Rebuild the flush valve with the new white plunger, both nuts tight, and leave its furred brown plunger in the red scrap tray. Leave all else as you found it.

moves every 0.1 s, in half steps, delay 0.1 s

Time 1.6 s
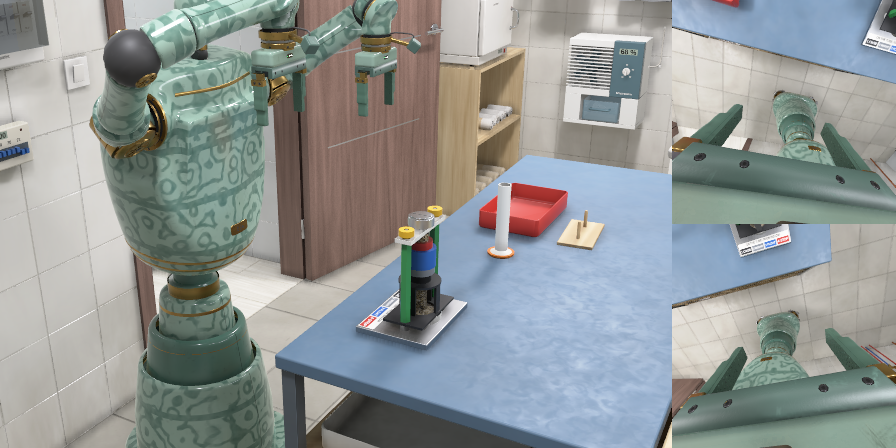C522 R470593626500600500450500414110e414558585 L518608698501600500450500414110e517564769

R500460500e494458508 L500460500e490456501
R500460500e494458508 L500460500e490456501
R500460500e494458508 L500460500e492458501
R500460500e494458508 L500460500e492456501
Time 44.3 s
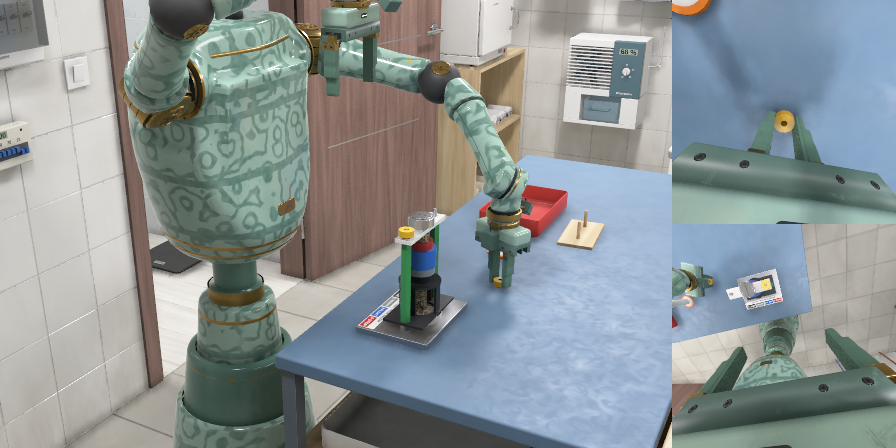C522 R503572584500600500450500414110e443533547 L579685633500600500556500417025e552591687

hold
hold
hold
hold
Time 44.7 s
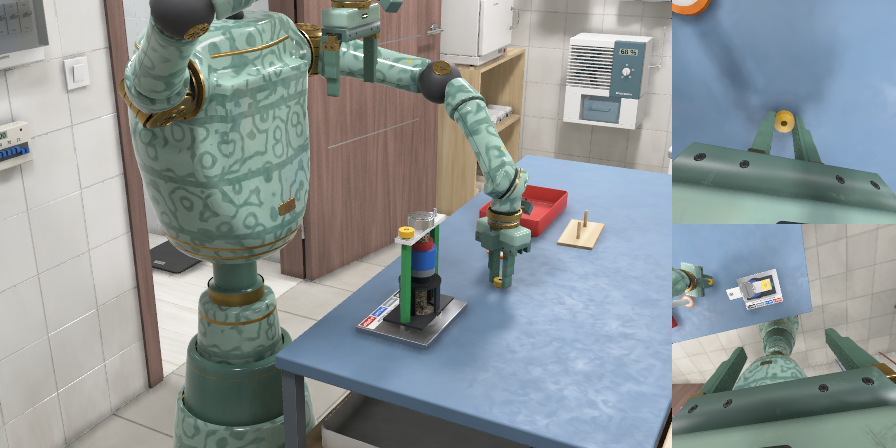C522 R503572584500600500450500414110e443533547 L579685633500600500556499417025e552591688

R485500480500512500500 L498500501500500500517
R469500455500526500500 L498496501
R451498434500538500500 L498472501500504500500
R442498418500546500500 L497446497500512500500
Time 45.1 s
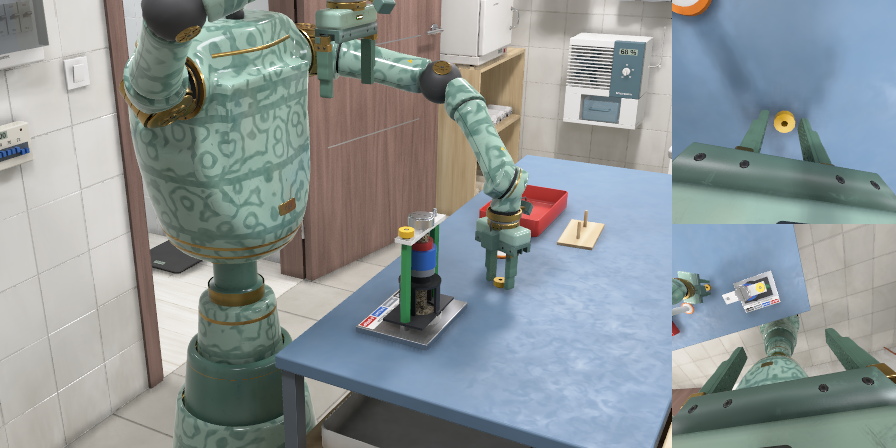C522 R500572580500600500442500419110e439534545 L579685633500600500556499417042e552591688

R435498407500554500500 L491434492500540500500
R433500402500558500500 L486430488500570500500
R430500400500558500500 L482432485500588500500
R430500400499558503500 L480434483502598499500
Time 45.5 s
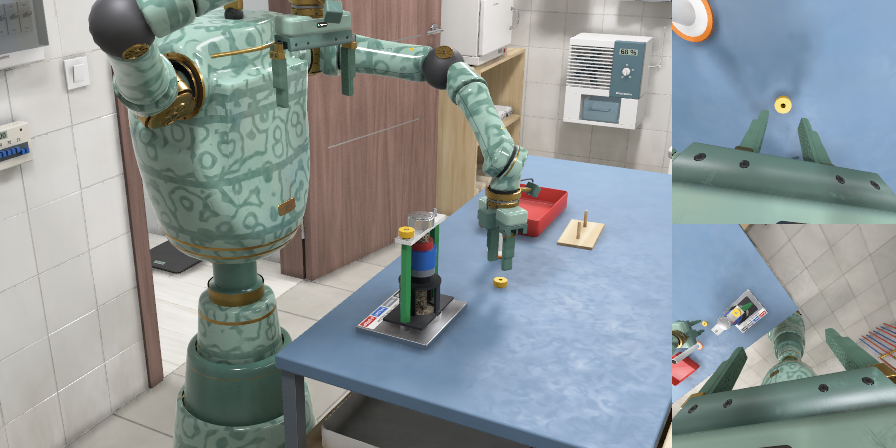C522 R487572561501600500415501447110e421538538 L578672632500600499530499405042e554583691

R435500407499552503500 L478436484503604501500e501474504
R445498419498546501500 L479436481501606502500e501476502
R457498438498536501500 L479436481501604502500e500478500
R469500455499526503500 L479436481500604500500e499480498
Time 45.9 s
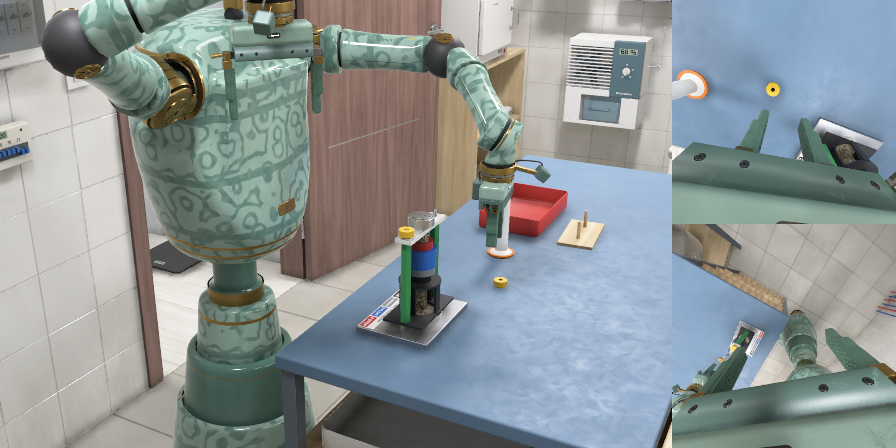C522 R473572541501600500402501483110e407544536 L573658628500600500455499411042e555578693

R484500476501514502500 L480436483500604500500
L482436483502604499500
R500498500498502501500 L480440483502600499500
L480444483500594500500
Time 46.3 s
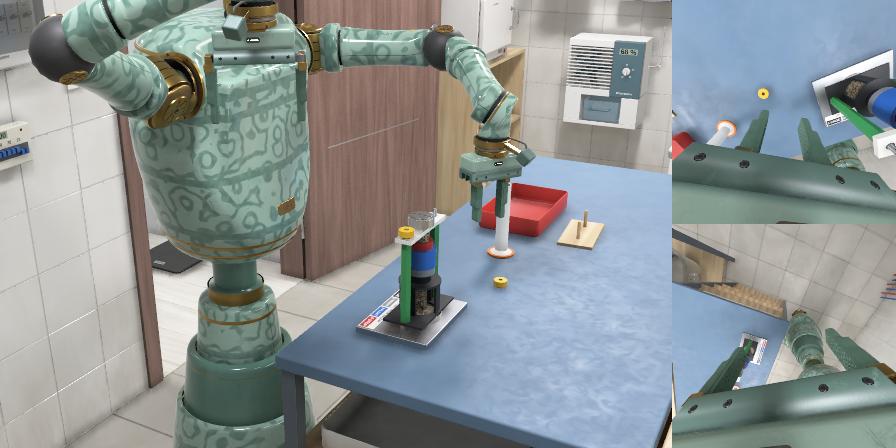C522 R469572535500600501400500495110e403545536 L569643624500600500405500469042e555574692

L480452483500588500500
L479458481500584500500
L476462478503584501500
L476468476502584499500
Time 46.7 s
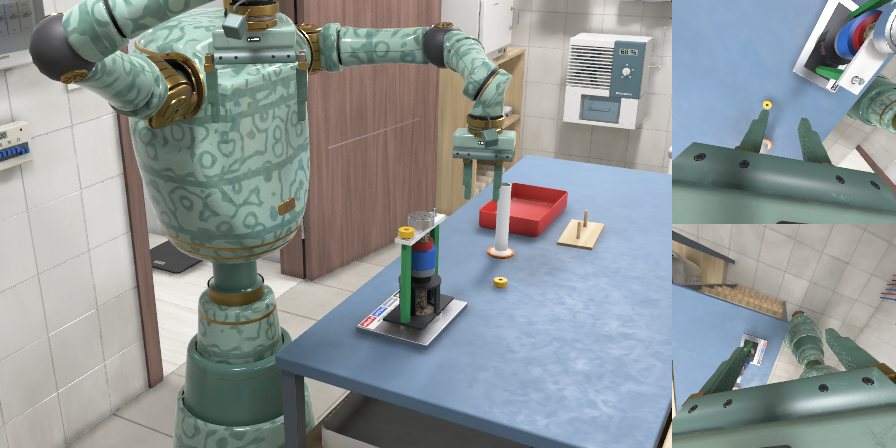C522 R469572535500600500400500496110e403545536 L565633620500600500406500535042e554572690

L473474475500584500500
L471478474500584500500
L467484469500584500500
L464490467500582500500
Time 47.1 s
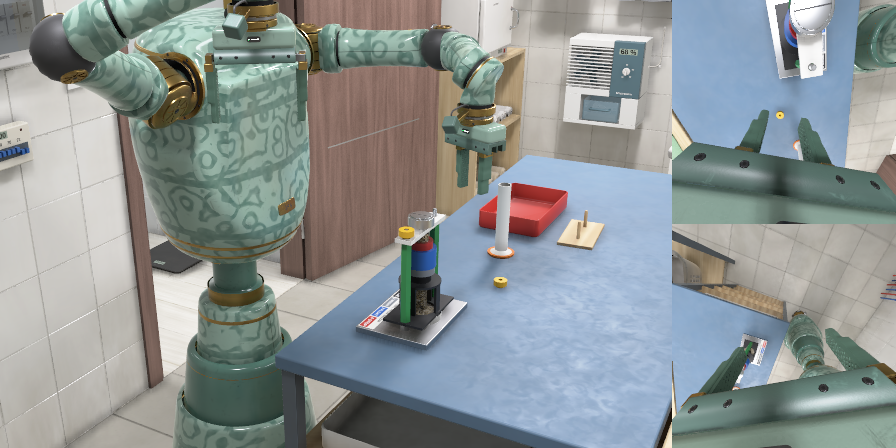C522 R469572535500600500400500496110e403545536 L560626614501600501446500584042e552573685

L461494462500586500500
L457496459500592500500
L452498456500596500500
L449500453500602500500
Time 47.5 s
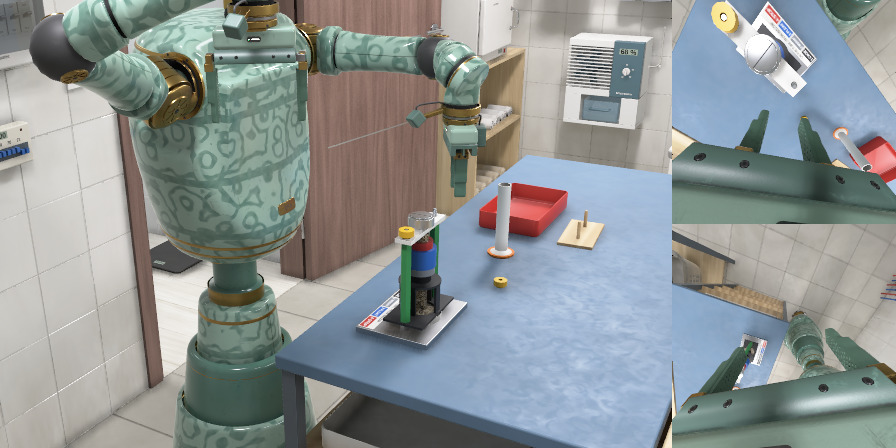C522 R469572535500600500400500496110e403545536 L551625606501600501509499600042e549577677

L449500453500604500500
L449500453500604500500
L449500453498604501500
L449500453498604501500
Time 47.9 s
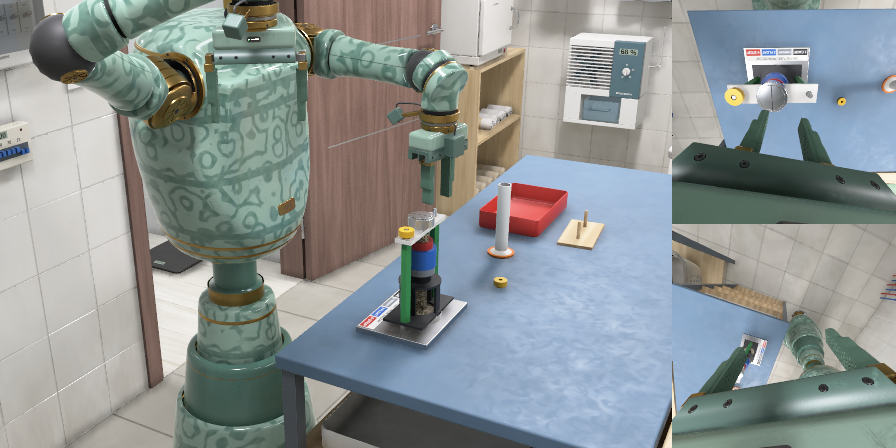C522 R469572535500600500400500496110e403545536 L541625595501600501576499565042e542582666

L452500456500598500500
L458500461500586500500
L467498469500566500500
L477500480500546500500
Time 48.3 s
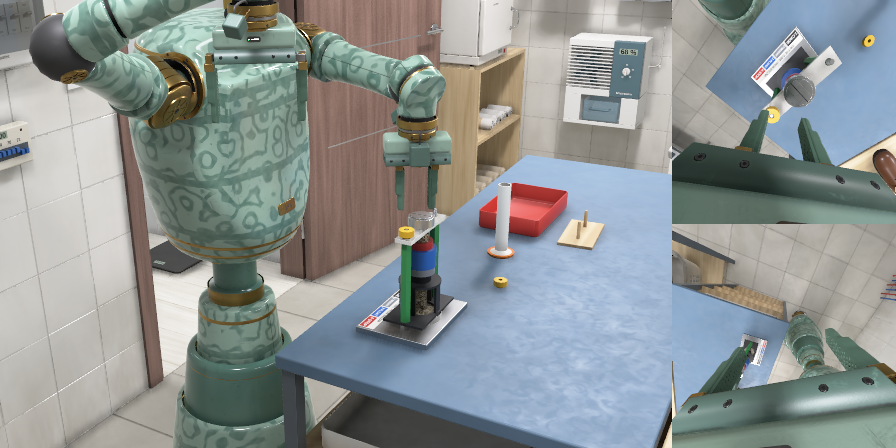C522 R469572535500600500400500496110e403545536 L531625586501600500600499498042e533586656

L489500491498526501500
hold
L500498500
hold
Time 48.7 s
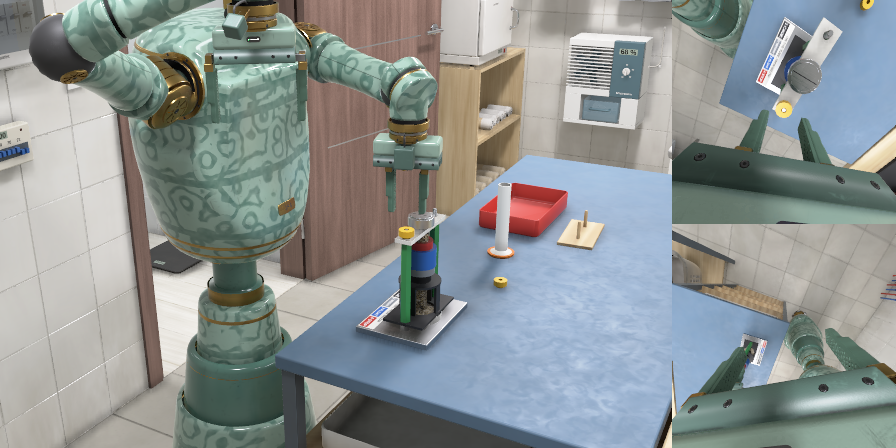C522 R469572535500600500400500496110e403545536 L528625583501600500597499476042e530587653

hold
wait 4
R499498503
L501498502
hold
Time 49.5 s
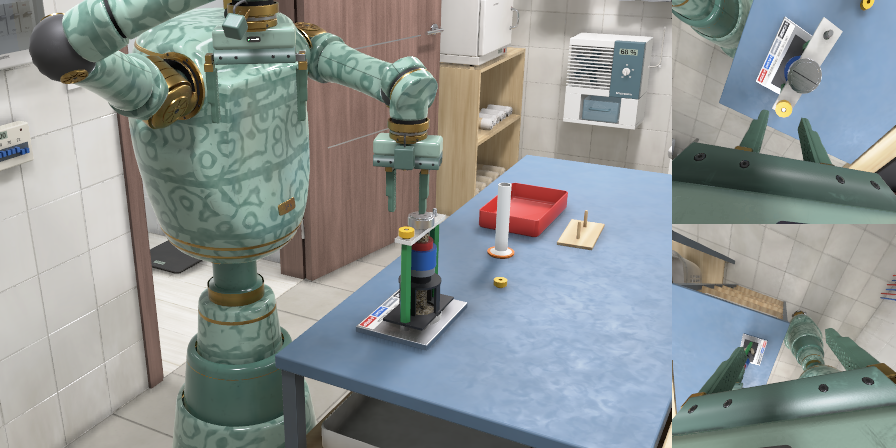C522 R469572535500600500400500496110e403545536 L528625583501600500597499476042e530587653

hold
hold
L498524501
L499548503
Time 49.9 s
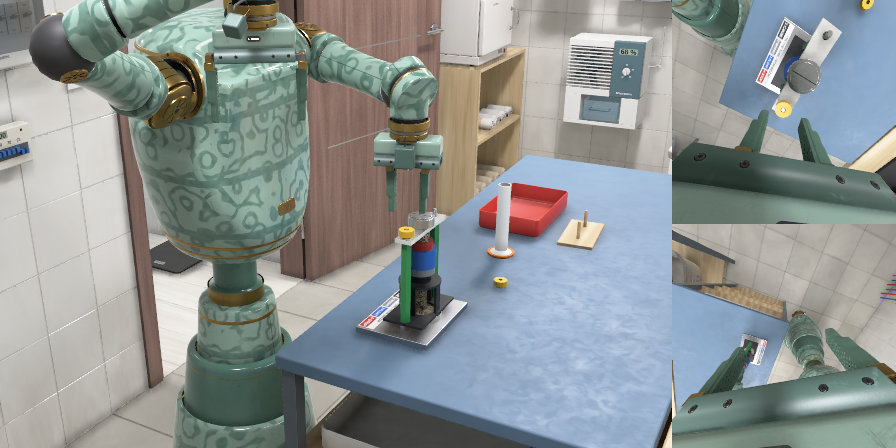C522 R469572535500600500400500496110e403545536 L528625583501600500597499476042e530587653

L501552502
L501542502
L498524501
hold
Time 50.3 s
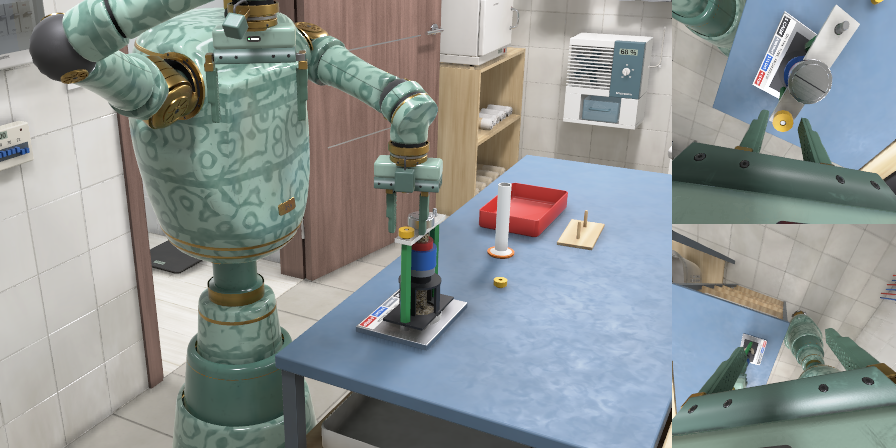C522 R469572535500600500400500496110e403545536 L528636583501600500597499476042e529594654

L498500501
hold
L500500500500500500460
L500500500500500500460
L500498500500500500472
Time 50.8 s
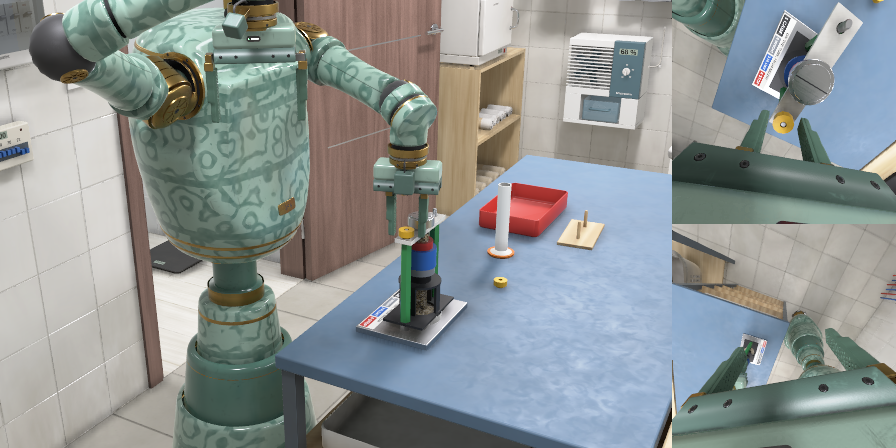C522 R469572535500600500400500496110e403545536 L528636583501600500597499476028e529594654

hold
L500498500500492500500
L500498500500452500500
L500498500499406498500
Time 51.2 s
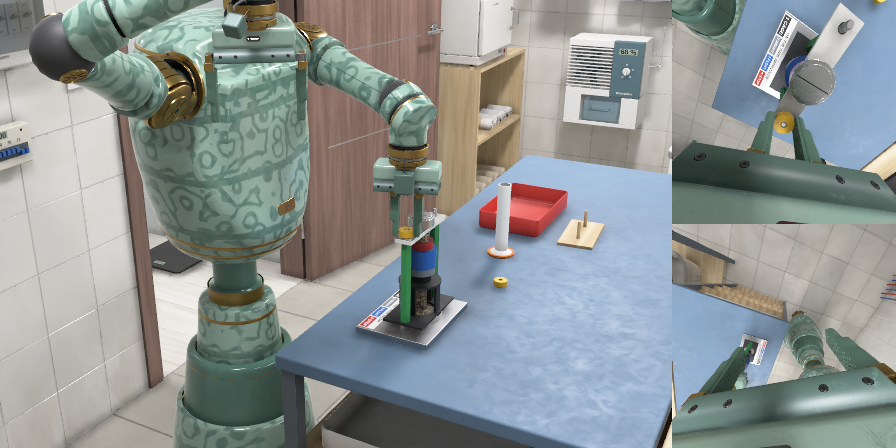C522 R469572535500600500400500496110e403545536 L528636583501600500598499478026e529594654

L501498502499384498500
L503498501499382498500
L502498499499382498500
L502498499499380498500
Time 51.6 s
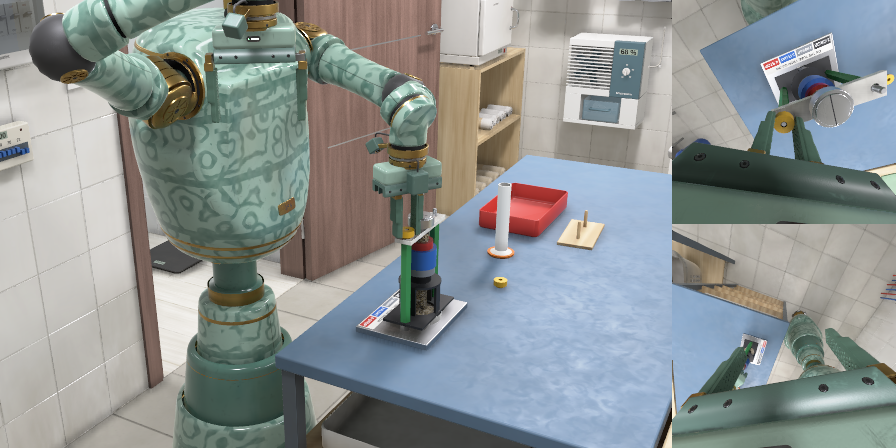C522 R469572535500600500400500496110e403545536 L528636583500600500585500553025e531591654

L502498499500382500500
L503498501502382499500
L503498501502382499500
L503498501500380500500e506472500
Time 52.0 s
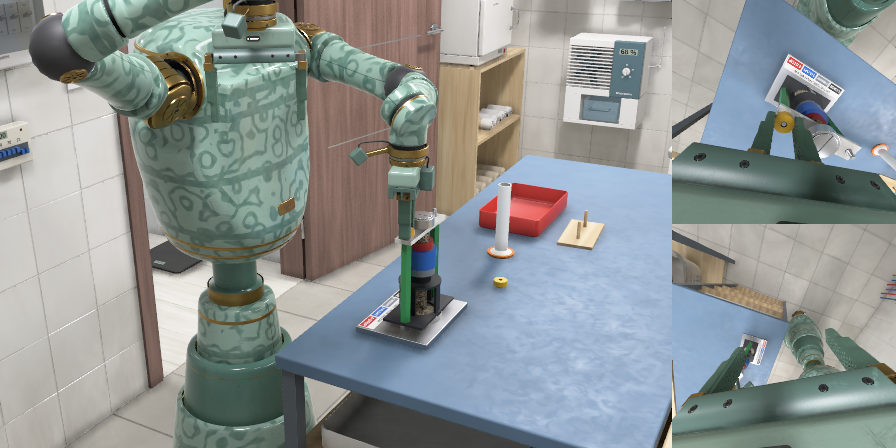C522 R469572535500600500400500496110e403545536 L527636583500600500512500599025e532586654

L503498501500382500500
L503498501500382500500
L503498501500382500500
L503498501500382500500
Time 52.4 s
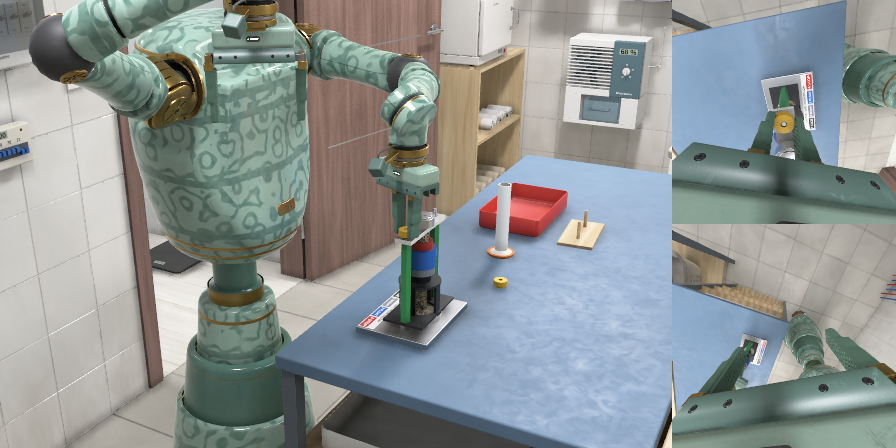C522 R469572535500600500400500496110e403545536 L527636583500600500431500572025e533581655

L503498501500380500500
L503498501500380500500e499468496
L503498501500382500500
L503498501500382500500
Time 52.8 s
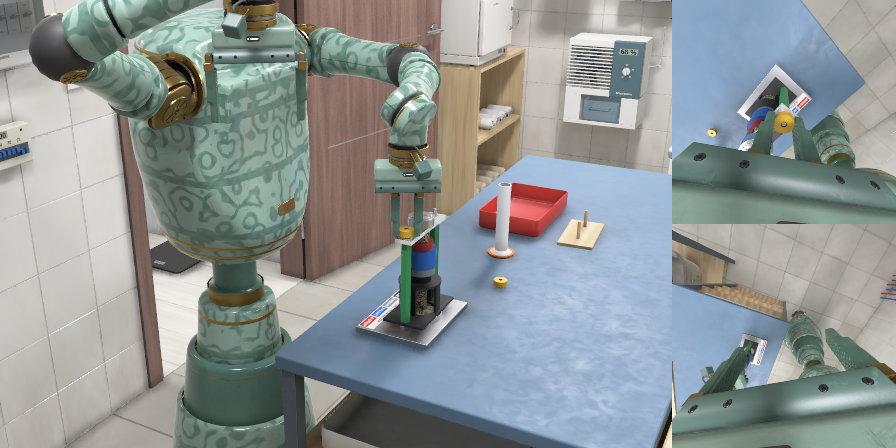C522 R469572535500600500400500496110e403545536 L527636583500600500400500491025e533575654

L503498501500382500500
L503496501500382500500
L503496501500382500500
L501496502500382500500e488464495
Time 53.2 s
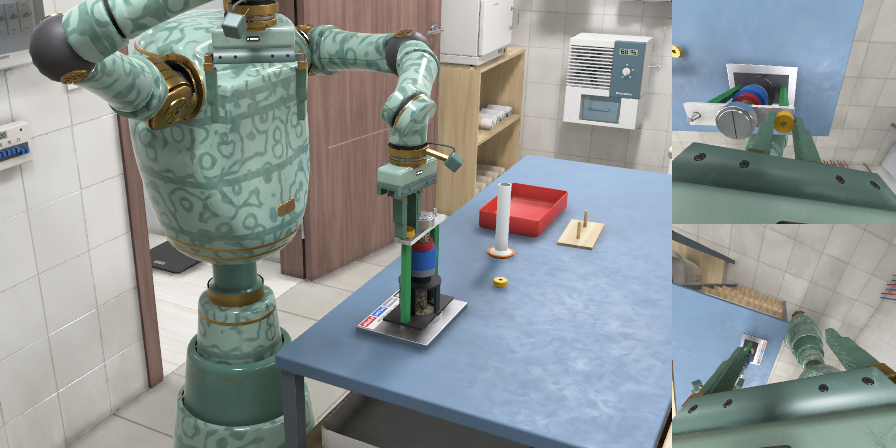C522 R469572535500600500400500496110e403545536 L527636583500600500444500417025e532570654

L501496502500380500500e490474495
L501496502500388500500
L502496499500430500500
hold
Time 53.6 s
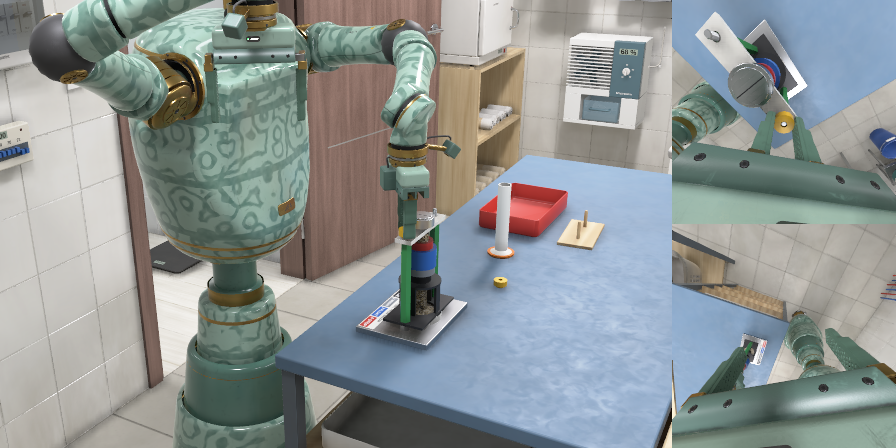C522 R469572535500600500400500496110e403545536 L527636583500600500528500404025e530564653

hold
hold
L500500500500500500500
hold
hold
hold
L500500500500500500500
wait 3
L500498500499550498513
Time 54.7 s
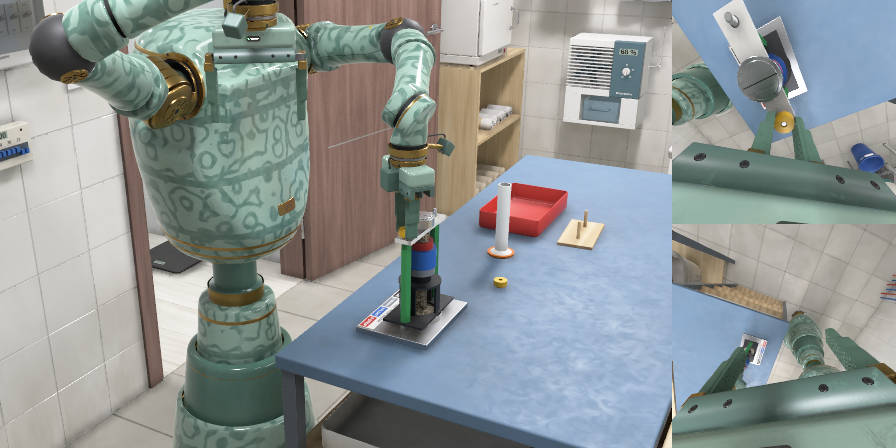C522 R469572535500600500400500496110e403545536 L527636583500600501538501408025e529564653

L500498500499598498500
L500498500500616500500
L501498502500616500500
L501500502500616500500
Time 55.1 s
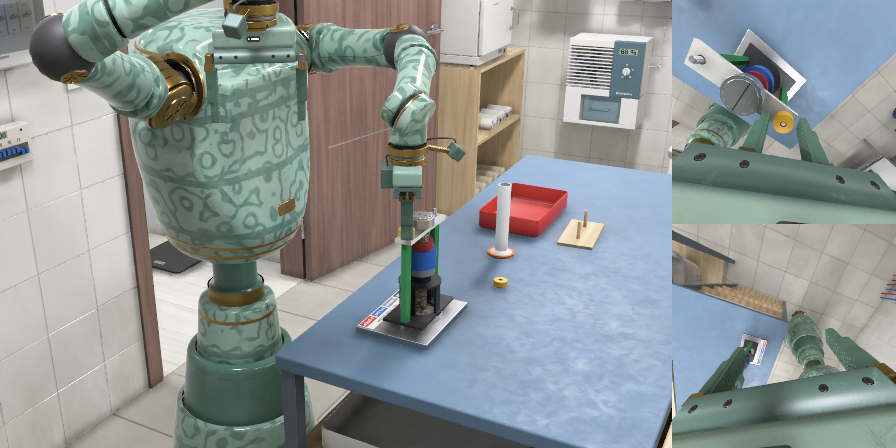C522 R469572535500600500400500496110e403545536 L528636583501600500482500402038e531568653

L500500500500616500500
L498500501500616500500e504524501
L498500501502616499500
L498500501502616499500
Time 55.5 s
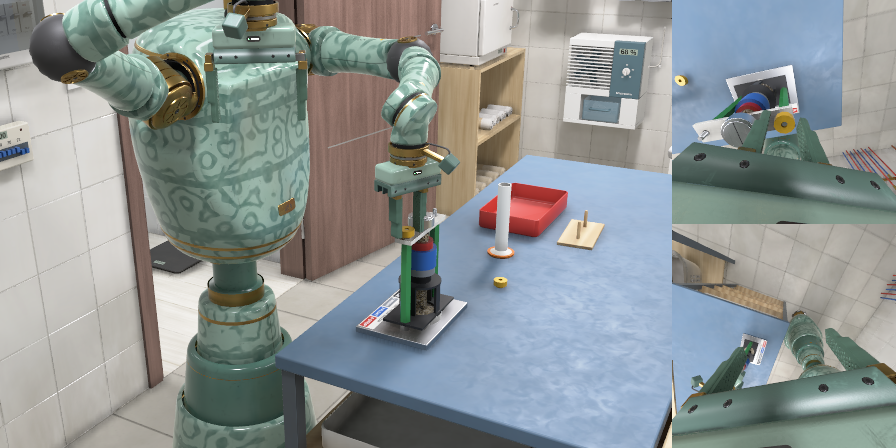C522 R469572535500600500400500496110e403545536 L528636583500600500413500451038e533574654

L501500502500616500500
L501500502500616500500
L501500502500616500500
L498500501500616500500
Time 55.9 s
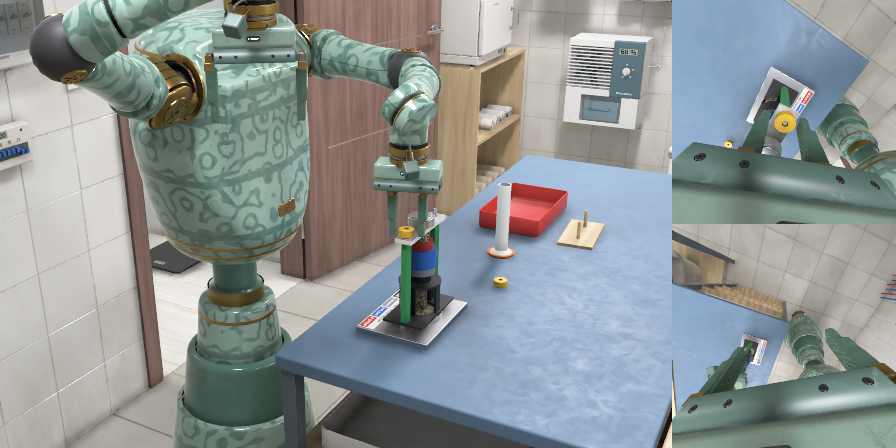C522 R469572535500600500400500496110e403545536 L528636583500600500407500536038e533580655

L498498501500616500500e496518499
L498498501500616500500
L500500500499616498500
L500502500499616498500
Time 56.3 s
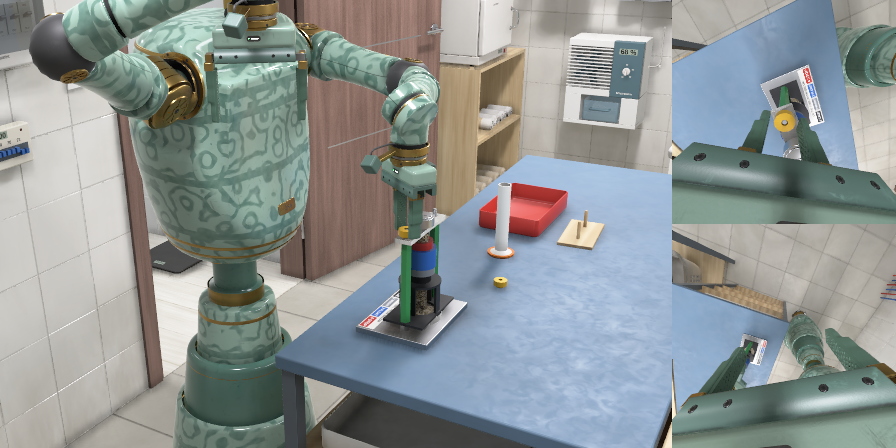C522 R469572535500600500400500496110e403545536 L528635583500600500467500595038e532584654

L498500501500616500500
L499500503502616499500
L499498503500616500500
L500500500500616500500
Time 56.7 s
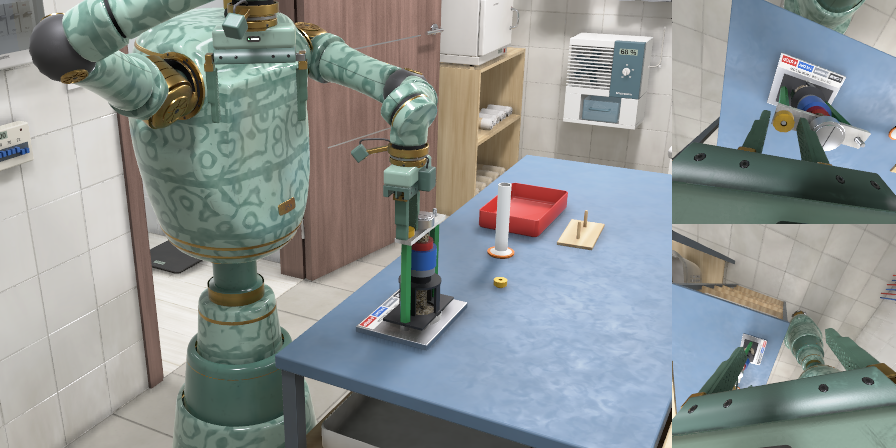C522 R469572535500600500400500496110e403545536 L528636583501600500551499586038e531589654

L500500500500616500500
L500500500500616500500
L498500501500608500500
L498498501500568500500
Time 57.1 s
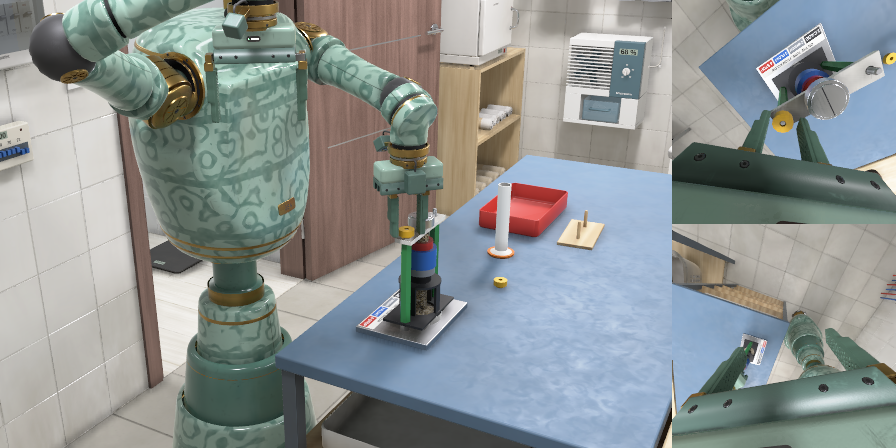C522 R469572535500600500400500496110e403545536 L528636583501600500599499516038e529593654

L499498503500524500500
L501500502
hold
L500500500500490500462
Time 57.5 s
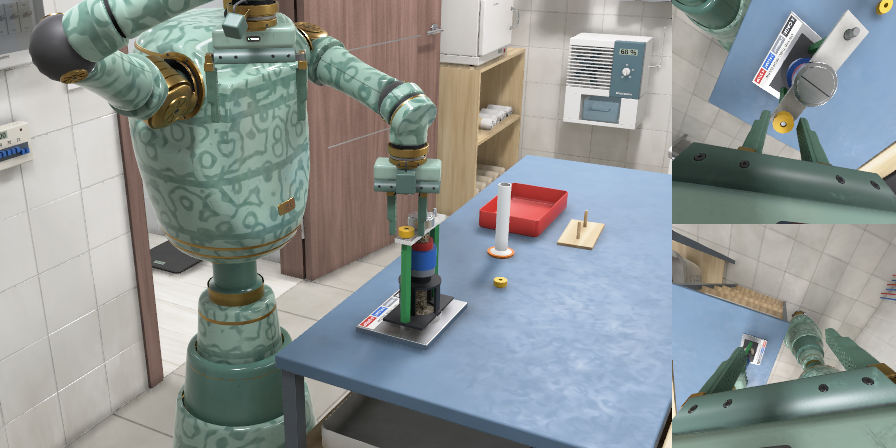C522 R469572535500600500400500496110e403545536 L528636583501600500599499485038e529595653

L500498500500450500500
L498498501500406500500
L503498501499386498500
L501498502499382498500
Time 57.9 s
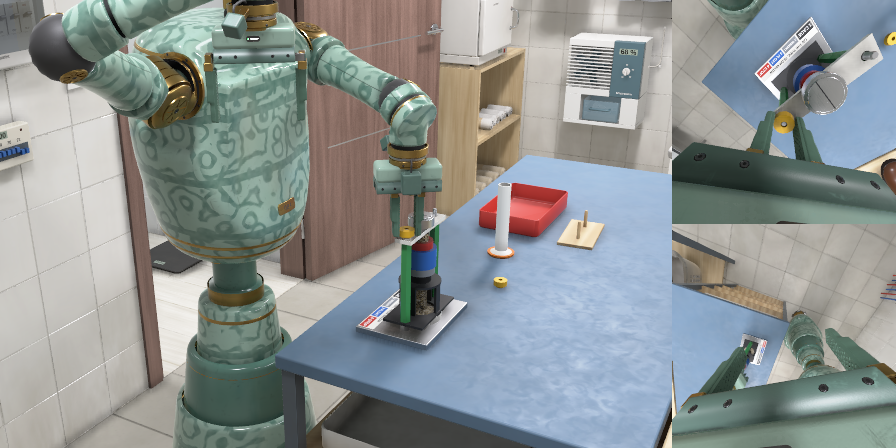C522 R469572535500600500400500496110e403545536 L528636583501600500598499521027e529593654

L501498502499380498500
L501498502499380498500
L503496501500382500500
L503496501500382500500
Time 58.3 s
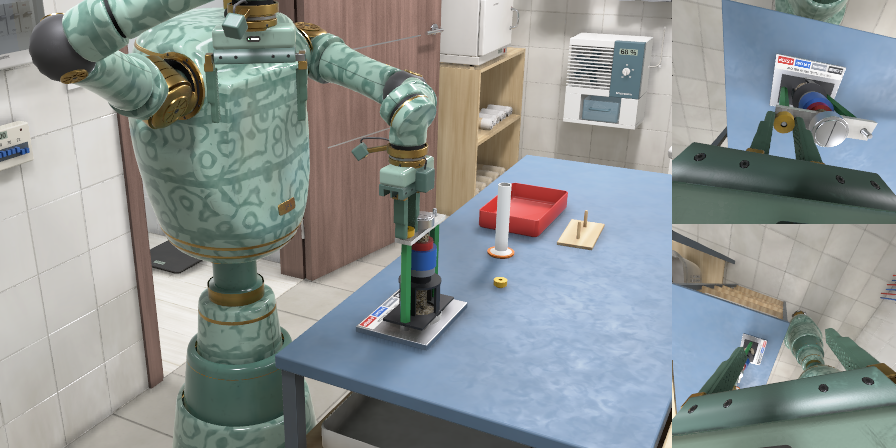C522 R469572535500600500400500496110e403545536 L528636583501600500545500589027e531589654

L501496502500382500500
L501496502500382500500
L501496502500382500500
L501496502500380500500
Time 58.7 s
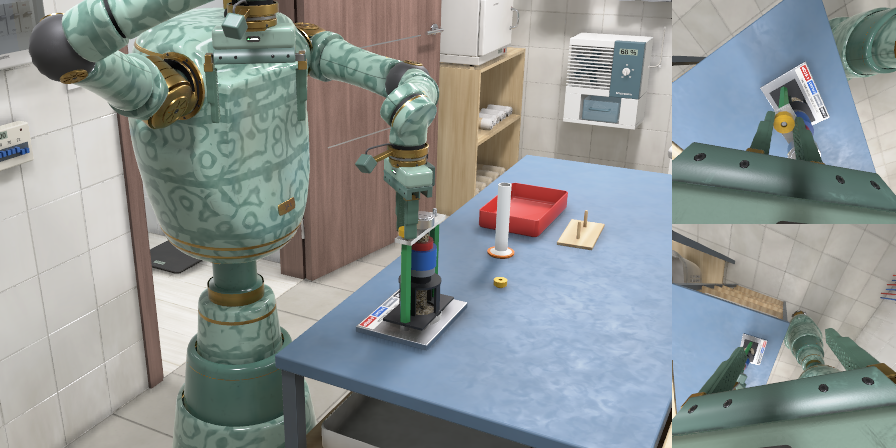C522 R469572535500600500400500496110e403545536 L528636583500600500459500591027e532585655

L501496502500380500500e504468499
L501496502500382500500
L501496502500382500500
L501496502499382498500
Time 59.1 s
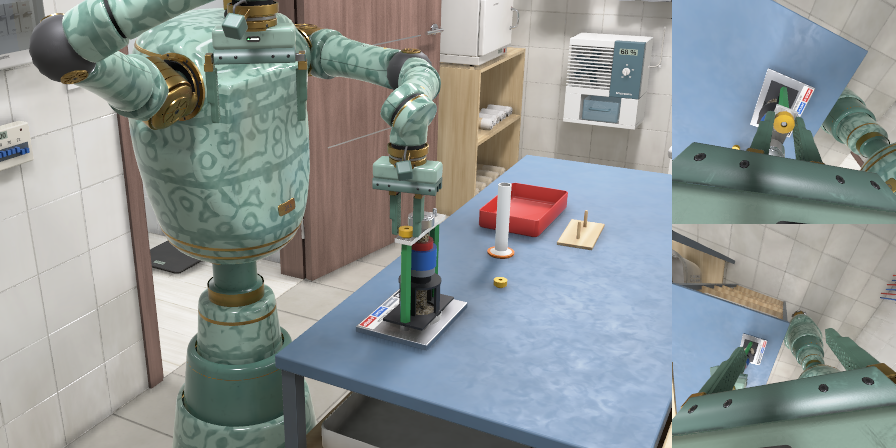C522 R469572535500600500400500496110e403545536 L527636583500600500403500526027e533579655

L501496502499382498500
L501496502500382500500
L501496502500380500500
L501496502500382500500
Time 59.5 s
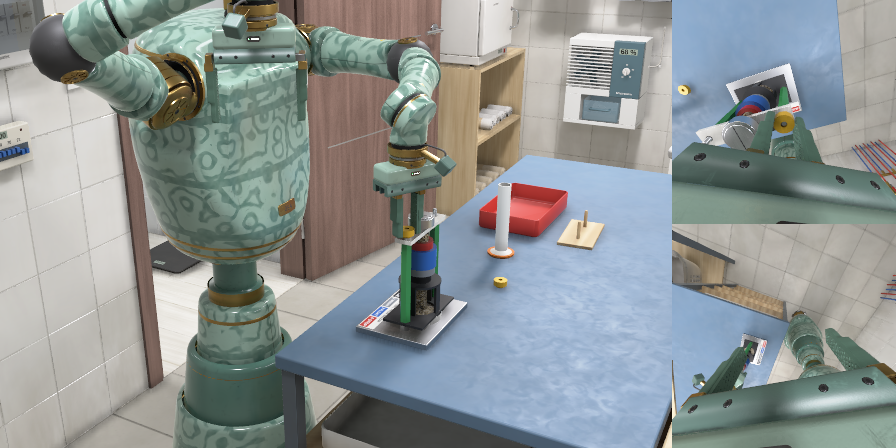C522 R469572535500600500400500496110e403545536 L527636583500600500419500441027e533573654

L501496502500382500500e490462495
L501496502500382500500
L501496502499380498500
L500496500499388498500
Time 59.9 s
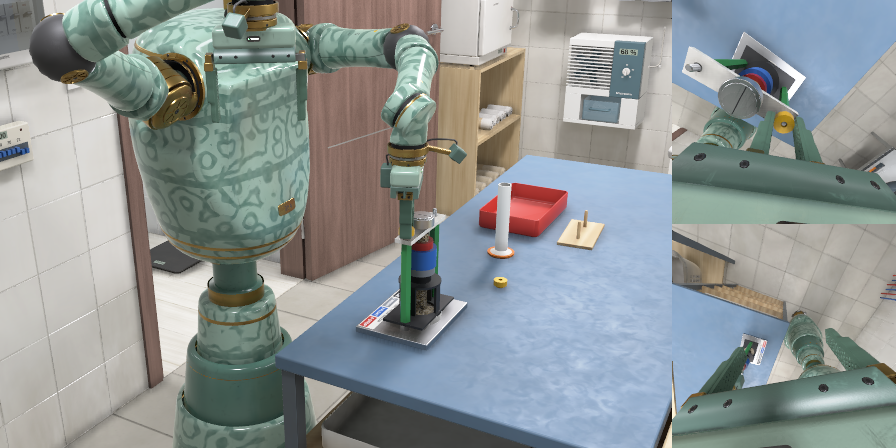C522 R469572535500600500400500496110e403545536 L527636583500600500495500400027e531567653

L500496500499432498500
L500496500499476498500
hold
hold
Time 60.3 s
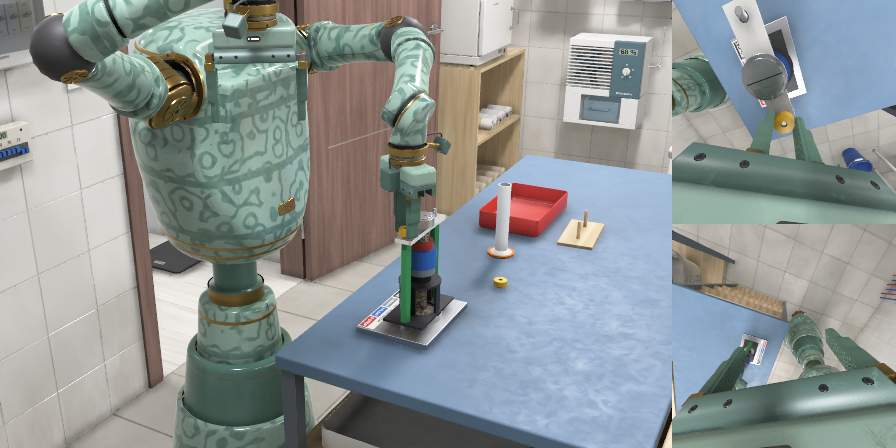C522 R469572535500600500400500496110e403545536 L527636583500600500547500412027e529563653

hold
hold
L500496500500550500511
L500496500500600500500
L501496502500618500500
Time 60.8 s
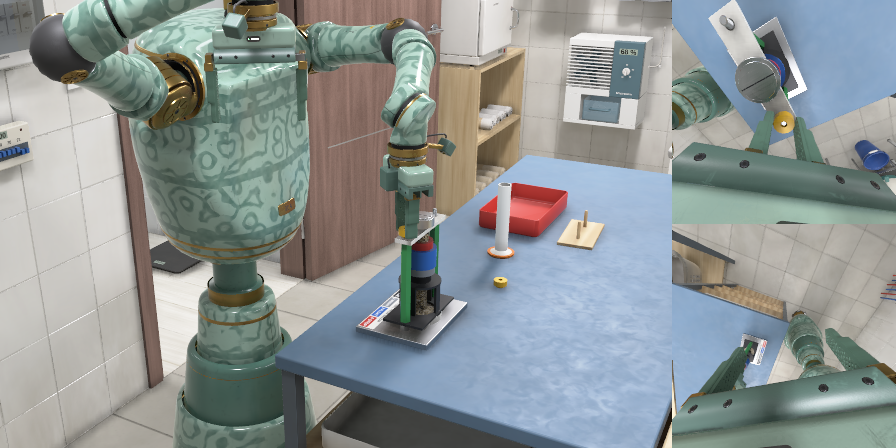C522 R469572535500600500400500496110e403545536 L528635583500600500523500403038e530564653

L499500503500618500500
L500500500500618500500
L500500500500618500500e504524501
L499500503500618500500
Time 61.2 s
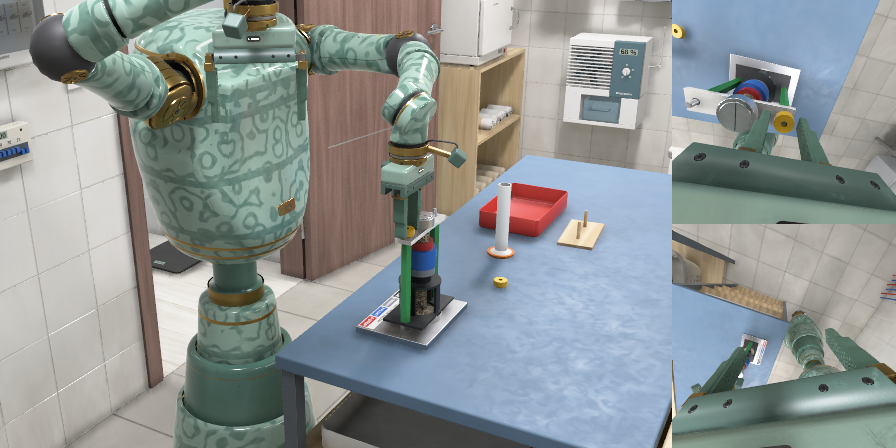C522 R469572535500600500400500496110e403545536 L528635583500600500439500421038e532571654

L499500503499618498500
L500500500499618498500
L500500500502618499500
L498500501502618499500
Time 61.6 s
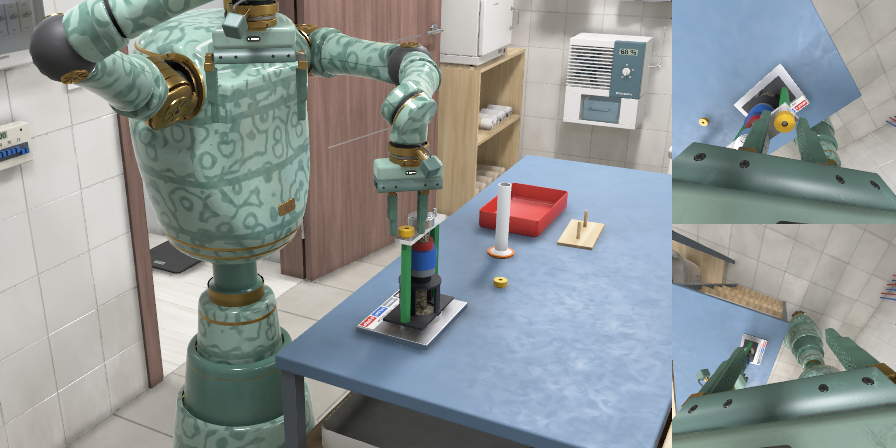C522 R469572535500600500400500496110e403545536 L528635583501600500400500497038e533576655

L498500501500618500500
L501500502500618500500
L501500502500620500500
L498500501500620500500
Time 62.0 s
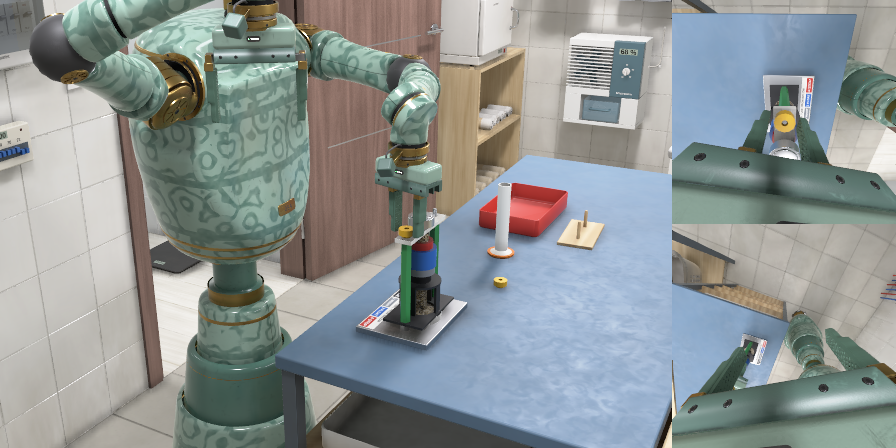C522 R469572535500600500400500496110e403545536 L528635583500600500435500576038e533582655

L498500501500618500500e496516499
L498500501499618498500
L500500500499618498500
L501500502500618500500
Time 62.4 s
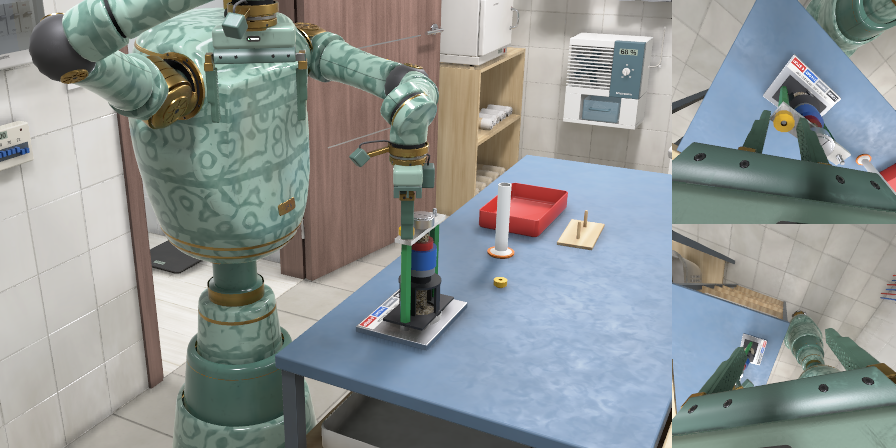C522 R469572535500600500400500496110e403545536 L528635583501600500518500598038e532586654

L501498502500618500500
L498500501500618500500
L498500501500618500500
L500500500500618500500
